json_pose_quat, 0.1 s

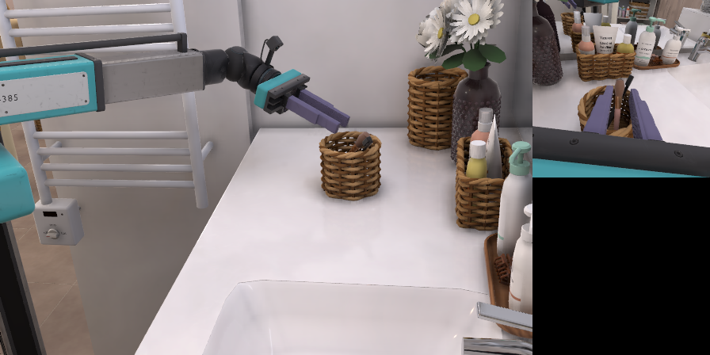R 253 802 148, 88 32 -36, 34 -94 -1, 28. Camera 1232 9 613, -77 48 -42, 56 83 -8
{"arm": {"position": [0.253, 0.802, 0.148], "rotation": [0.100, -0.812, -0.141, -0.558], "gripper": 0.028}}

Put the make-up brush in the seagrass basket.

{"arm": {"position": [0.236, 0.796, 0.191]}}
